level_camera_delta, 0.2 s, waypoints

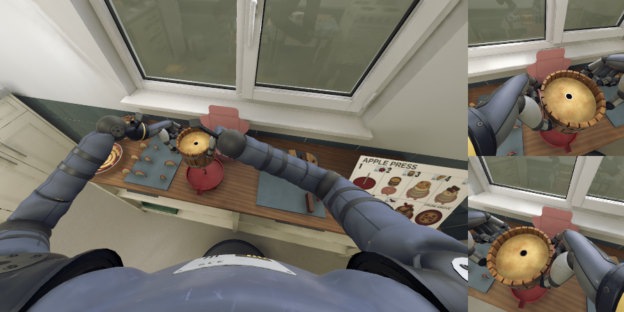R -93 468 372, -51 86 10, 22 2 97, 51, tips 3 3 123, 11 94 124, 6 44 70, -10 41 62, -21 39 56. L -202 474 393, 58 81 -12, -17 -3 -98, 49, tips 4 -5 123, 11 -94 124, 6 -44 70, -10 -41 61, -21 -40 56. Base. Camera 753, 0 82 57, 100 0 0

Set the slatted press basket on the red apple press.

R490504498502498504484t511510502i504487501m500500500r500499500l500500500 L512504494501503498486t511491502i504513501m500500501r500500500l500500500 B500500501
